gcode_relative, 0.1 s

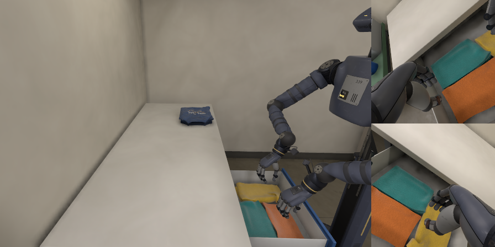R 432 38 836, -15 15 -98, 99 3 -14, 28, tips 15 25 124, 21 69 125, 4 68 125, -12 69 122, -28 71 109. L 428 240 835, -15 -3 -99, -99 10 14, 28, tips 15 -25 124, 21 -69 125, 4 -68 125, -12 -69 122, -27 -71 110. Base. Camera 868 888 1487, -2 -93 -38, -100 2 0

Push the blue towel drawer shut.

T1 G91 G1 X-3.3 Y-8.4 Z4.2 A-0.5 B-1.2 C0.1 S28.5
T2 G91 G1 X-10.7 Y-1.1 Z5.1 A-0.2 B-1.5 C0.5 S28.1
